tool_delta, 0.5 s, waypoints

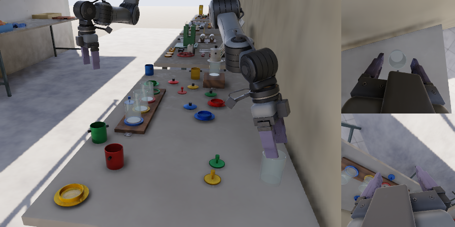R -331 283 1140, 0 100 0, -59 0 81, 94. L 266 361 606, 28 94 -19, -56 0 -83, 76. Base. Camera 469, 0 41 91, 100 0 0

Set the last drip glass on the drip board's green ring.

R500500500 L486501540 B500500500
